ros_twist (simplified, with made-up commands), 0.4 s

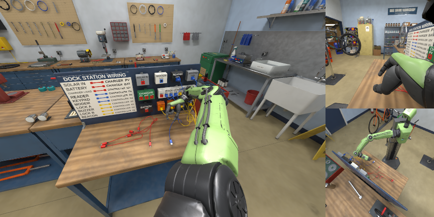R 305 -542 182, -13 64 -75, 79 52 31, 16, tips 15 25 125, 15 69 126, 7 43 74, -10 40 66. Base. Head -60 36. Camera 94 -77 619, 41 -70 -58, -86 -50 0

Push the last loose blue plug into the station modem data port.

twist: {linear: {x: 0.001, y: 0.000, z: -0.099}, angular: {x: 0.00, y: 0.00, z: 0.00}}
gripper: {position: 0.016}
thumb: {thumb_x: 0.000, thumb_y: 0.000, thumb_z: 0.000}
index: {index_x: 0.000, index_y: 0.000, index_z: 0.000}
middle: {middle_x: 0.000, middle_y: 0.000, middle_z: 0.000}
ring: {ring_x: 0.000, ring_y: 0.000, ring_z: 0.000}
cmd_vel: {linear: {x: 0.000, y: 0.000}, angular: {z: 0.000}}
head: {pan: 0.00, tilt: 0.00}
